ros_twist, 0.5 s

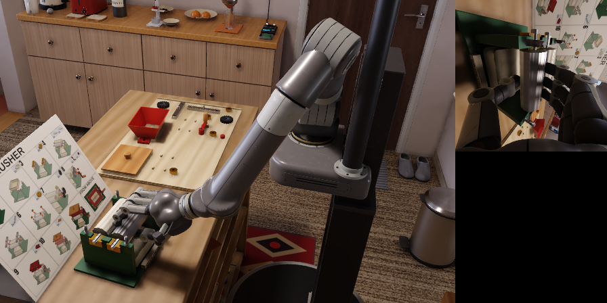R 456 438 104, 84 -6 -55, 54 -4 84, 39, tips 0 -32 175, 30 31 178, 0 31 178, -30 31 178. Base. Camera 37 1229 877, 19 -82 -53, -97 -25 4

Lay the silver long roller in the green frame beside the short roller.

twist: {linear: {x: 0.001, y: 0.001, z: -0.001}, angular: {x: 0.00, y: 0.00, z: 0.01}}
gripper: {position: 0.050}
thumb: {thumb_x: 0.000, thumb_y: -0.057, thumb_z: 0.015}
index: {index_x: 0.000, index_y: 0.037, index_z: 0.007}
middle: {middle_x: 0.000, middle_y: 0.037, middle_z: 0.006}
ring: {ring_x: 0.000, ring_y: 0.035, ring_z: 0.006}
cmd_vel: {linear: {x: 0.000, y: 0.000}, angular: {z: 0.000}}
